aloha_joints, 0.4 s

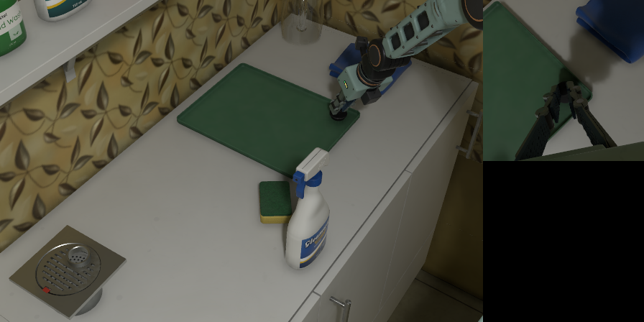R joints 29 53 3 90 1 7 -4, 646 -301 43, 46 -19 -87, -41 -91 -1, 15. Torso joints 428. Base. Camera -2 780 1078, 48 -53 -70, -75 -66 -1
[0.506, 0.920, 0.054, 1.572, 0.014, 0.129, -0.073, 0.11, 0.428, 0.000, 0.000, 0.000]

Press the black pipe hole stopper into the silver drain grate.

[0.499, 0.808, 0.061, 1.599, 0.015, 0.219, -0.073, 0.00, 0.428, 0.000, 0.000, 0.000]
